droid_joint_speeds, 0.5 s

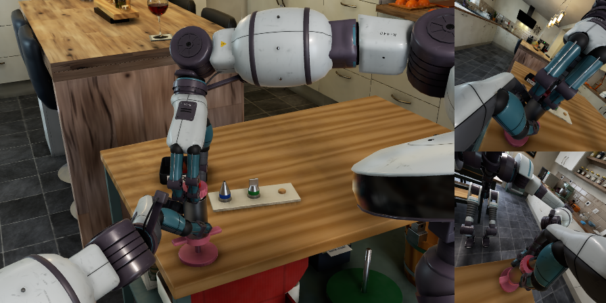R joints 154 15 -110 77 -25 84 90, 692 101 163, 0 0 -100, -80 60 0, 45, tips 22 23 153, 30 88 155, 6 89 155. L joints 113 70 -79 132 39 -35 124, 695 108 85, 22 -86 -47, -97 -25 0, 39, tips 21 -26 153, 29 -85 154, 6 -85 154. Torso joints 274. Camera -120 368 647, 83 -34 -44, -39 -92 -3

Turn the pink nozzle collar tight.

[-0.10, -0.15, 0.11, -0.20, -0.11, 0.48, -0.51, 0.52, 0.000, -0.015, 0.000, 0.000, 0.018, 0.000, 0.000, 0.017, 0.000, 0.00, 0.00, 0.00, 0.00, 0.00, 0.00, 0.00, 0.80, 0.000, 0.000, 0.000, 0.000, 0.000, 0.000, 0.000, 0.000, 0.000, 0.000]
